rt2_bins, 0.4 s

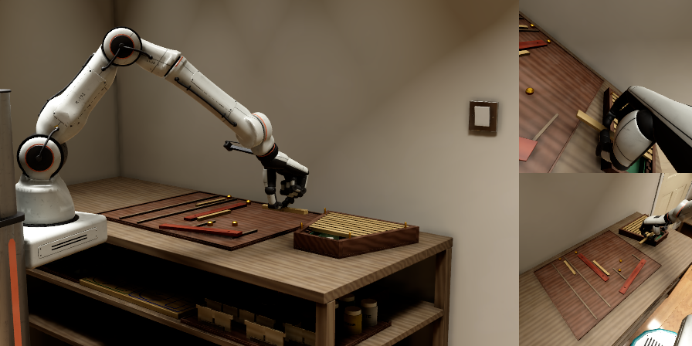R 538 -474 919, 4 -4 -100, 97 -22 5, 0, tips 24 52 155, 26 81 157, 9 64 89, -14 61 79, -31 60 72. Base. Camera -1377 -1425 1414, 87 47 -18, 47 -88 0

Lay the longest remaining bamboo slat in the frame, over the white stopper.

0 128 59 128 130 119 127 255 128 128 128 128 128 128 128 128 128 128 128 128 128 128 128 128 128 128
